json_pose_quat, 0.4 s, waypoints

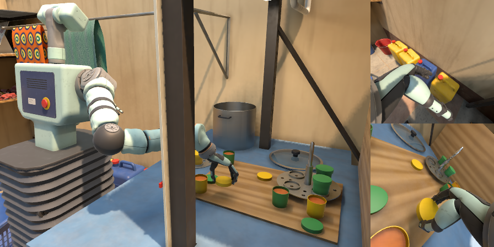R 166 -679 830, 0 0 -100, 44 -90 0, 53, tips 13 12 104, 18 79 107, 3 77 105. L 435 80 929, 44 -57 -70, -47 -81 36, 81, tips 13 10 103, 18 -89 104, 3 -90 105. Base. Camera -625 -1011 1298, 82 50 -29, 52 -86 -2
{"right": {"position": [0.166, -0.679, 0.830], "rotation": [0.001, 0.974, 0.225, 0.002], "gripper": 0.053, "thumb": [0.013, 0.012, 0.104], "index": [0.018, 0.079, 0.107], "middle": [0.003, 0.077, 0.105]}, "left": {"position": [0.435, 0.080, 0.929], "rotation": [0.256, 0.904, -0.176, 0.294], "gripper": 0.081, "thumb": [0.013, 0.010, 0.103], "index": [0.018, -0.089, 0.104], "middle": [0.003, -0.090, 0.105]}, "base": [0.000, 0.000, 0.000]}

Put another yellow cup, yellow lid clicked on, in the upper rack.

{"right": {"position": [0.158, -0.623, 0.876], "rotation": [0.001, 0.991, 0.136, 0.002], "gripper": 0.039, "thumb": [0.014, 0.029, 0.101], "index": [0.017, 0.072, 0.108], "middle": [0.004, 0.066, 0.104]}}
